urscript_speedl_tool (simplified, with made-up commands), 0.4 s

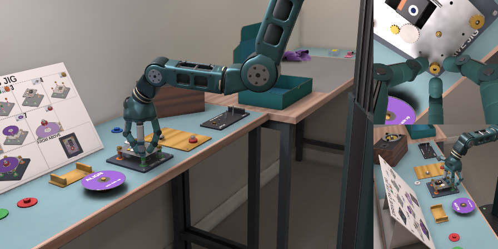R -141 487 1212, 0 100 0, 88 0 -47, 22, tips 0 -19 153, 17 10 153, -17 10 152. Base. Camera 543, -1 32 95, 100 3 0

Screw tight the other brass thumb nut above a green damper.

speedl(in_tool([0.000, 0.000, 0.003, 0.00, 0.00, 0.00]), a=5)
rq_move(218)
set_thumb([0.000, 0.000, 0.000])
set_index([0.000, 0.000, 0.000])
set_middle([0.000, 0.000, 0.000])
set_base([0.000, 0.000, 0.000])
